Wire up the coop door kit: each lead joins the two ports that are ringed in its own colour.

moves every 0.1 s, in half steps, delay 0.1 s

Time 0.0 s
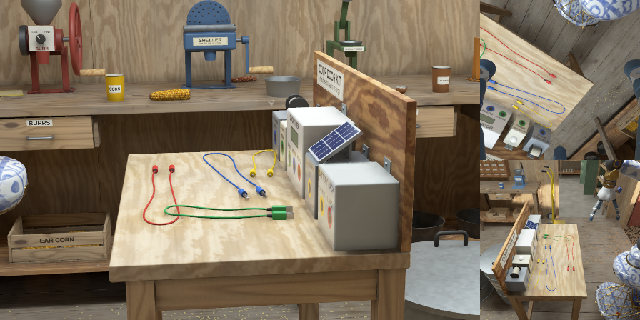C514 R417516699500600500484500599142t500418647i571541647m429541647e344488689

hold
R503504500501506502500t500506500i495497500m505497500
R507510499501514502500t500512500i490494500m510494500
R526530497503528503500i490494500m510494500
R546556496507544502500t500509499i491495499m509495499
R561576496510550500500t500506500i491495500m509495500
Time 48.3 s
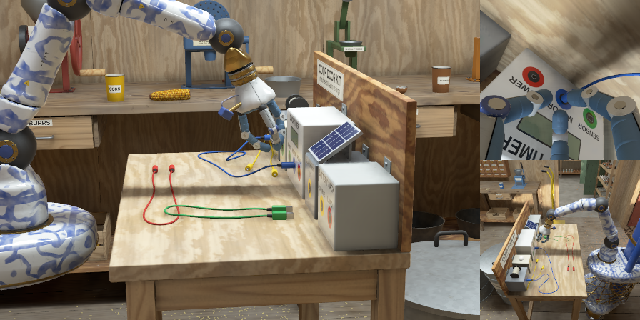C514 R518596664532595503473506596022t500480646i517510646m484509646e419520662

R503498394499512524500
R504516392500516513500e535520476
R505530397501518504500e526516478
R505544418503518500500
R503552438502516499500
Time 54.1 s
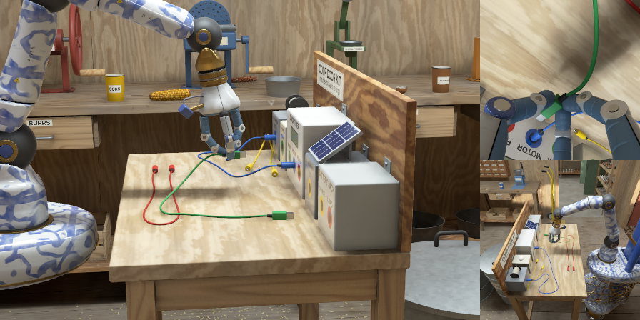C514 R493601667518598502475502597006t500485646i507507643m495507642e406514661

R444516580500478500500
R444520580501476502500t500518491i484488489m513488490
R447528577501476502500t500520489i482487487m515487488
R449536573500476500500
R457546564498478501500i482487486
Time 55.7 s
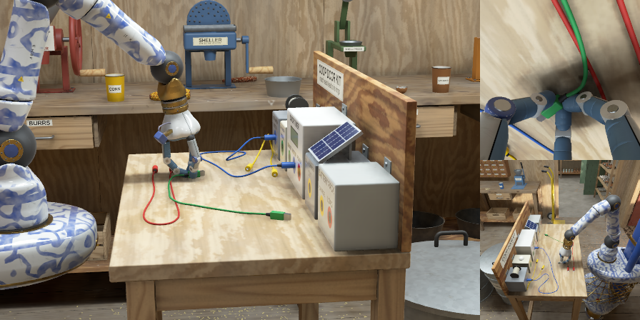C514 R470621700516598507440504580006t500486645i507508643m495507643e400513667

R494504508466500484500
R492504509458500480500
R495504509457500479500
R496506511457500479500
R496506511459502479500
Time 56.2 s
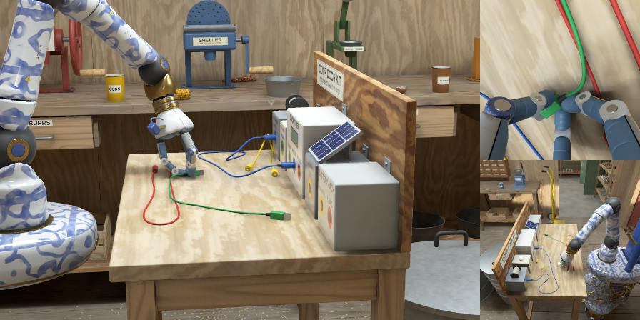C514 R469621701532591475443540572006t500485646i506506643m495507642e400514673

R496508508463502481500e512520558
R498508507469500484500
hold
R501504502498504501500t500521489i485490489m513490489
R501502502506506511500t500518491i488493492m509492493
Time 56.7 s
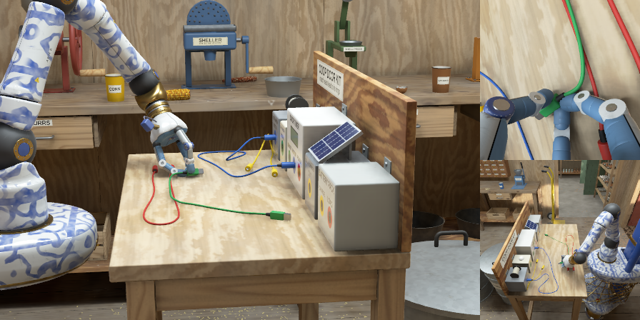C514 R469621702541578454450562560005t500483647i507505642m495505642e403518685

R501502504508508516500t500516492i490494494m508493494
R499500508511508519500t500512494i494496497m504495497
R498500510514508523500t500504498i503501501m495500502
R495498509521506522500t500498500i509504504m489504504
R495494509527504520500i510504504m489504504
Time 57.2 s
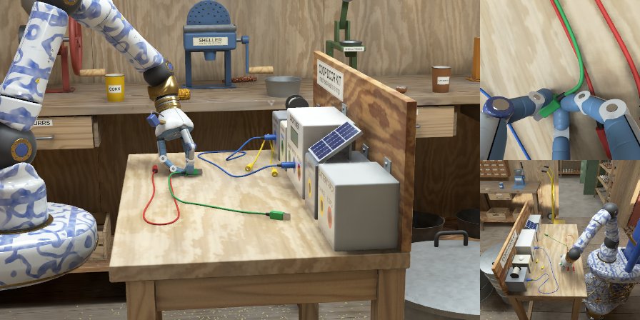C514 R467621705523590462444544570009t500482647i508506643m493505643e405518682

R497482505534500516500t500497499i512506504m487506504
R501472502539498512500i510506503m489506504
R502454493541498505500t500498500i504503501m494503502
R502446490540498501500m499501500
R503452487533498499500i498499499m502499499
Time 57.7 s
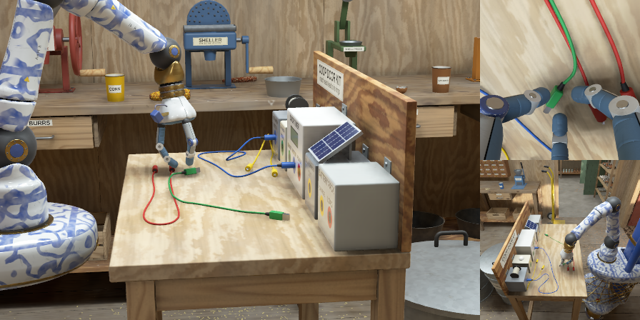C514 R467612705515599496440513579029t500479646i520511647m480512648e397513669

R504468489524498498500
R503484495514500498500
hold
R500500500
hold
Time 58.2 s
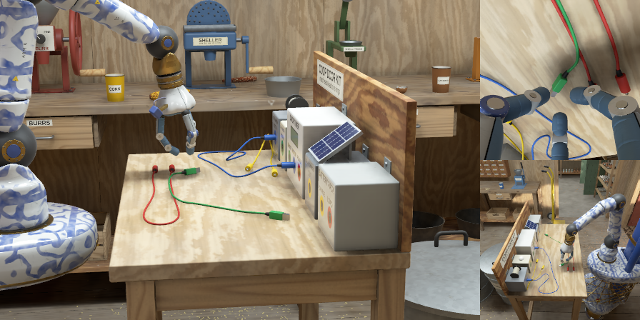C514 R467607704516598507440504580027t500479647i518511646m481511647e392512665

hold
R502504499497498505500
R502510496495494512500
R505522491490490519500
R506534485489488522500
R505536488492492515500
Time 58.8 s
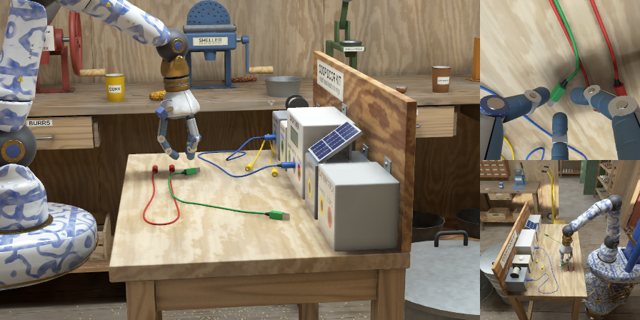C514 R468612702503600502435501576026t500479647i518511646m481511647e401514668

R504532492495496507500
R500524497
R500518497
R502510496496500498500
R506510492493500495500
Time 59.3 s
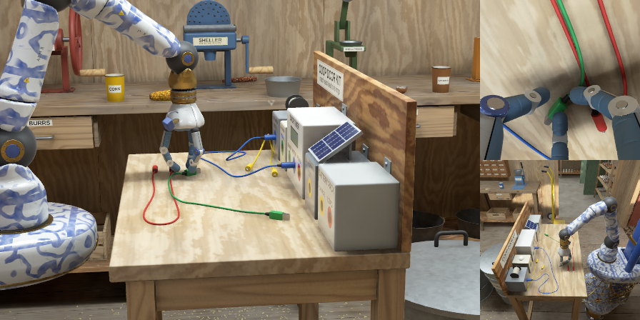C514 R468617701501600499433501574025t500479647i518511646m484510645e405515670

R506506492489502493500m497501502
R504504492484502490500m495501503
R503502495481500487500m494501504
R502502493481500487500m493501504
R505504493481500487500m492501505
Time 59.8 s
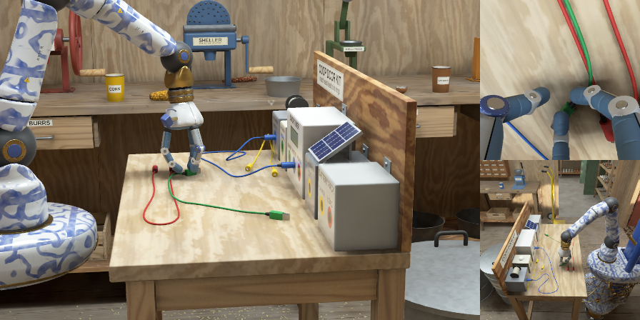C514 R470617699510598486434517573024t500479647i518511646m485508645e403515671

R505504493483500486500m492504505
R503504497484500487500
R503504497484500487500m495506503
R505506496m497504501
R503502495496500498500m502500498
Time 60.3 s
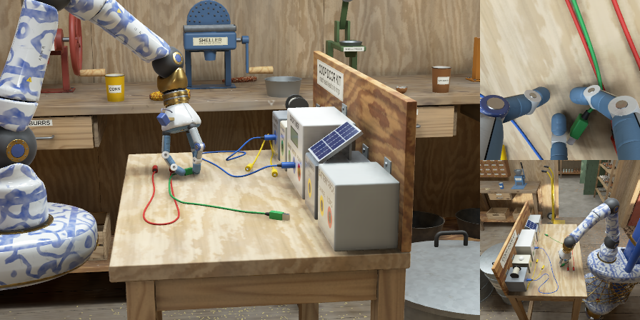C514 R471618697521594473437534570029t500479647i518511646m478512649e403515674

R503490495m504499497
R500478500502500499500
R498470504511498501500
R498470510521496503500m501499500
R496474517528496505500
